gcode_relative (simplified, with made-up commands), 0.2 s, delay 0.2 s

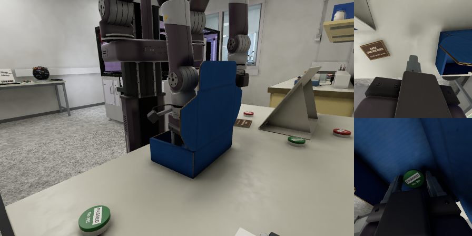R 425 -160 24, 0 0 -100, 100 -7 0, 65. L 376 132 126, -1 0 -100, -1 -100 0, 0. Base. Camera 809 -464 283, -77 57 -28, 59 80 -2

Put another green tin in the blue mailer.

T1 G91 G1 X2.7 Y-21.2 Z35.6 A-0.2 B-0.2 C-3.9 S68.0
T2 G91 G1 X-0.3 Y0.3 Z0.1 A0.0 B0.0 C0.0 S0.3
